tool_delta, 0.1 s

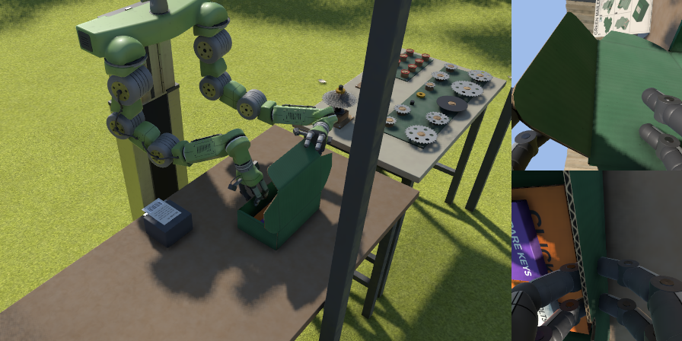R 19 1165 1278, 29 96 -1, -73 23 64, 0, tips 18 -6 145, 18 6 145, -18 7 145, -18 -6 146. L 190 982 1281, -30 0 -95, -6 100 2, 79, tips 18 46 146, 18 -48 146, -18 -46 146, -18 49 146. Base. Camera 2002, 1 63 78, 100 -1 0

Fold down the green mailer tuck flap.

R501501501500500500500t500524484i500466477m500465476r500536475 L503511494498499522497t500499500i500502500m500499500r500494500
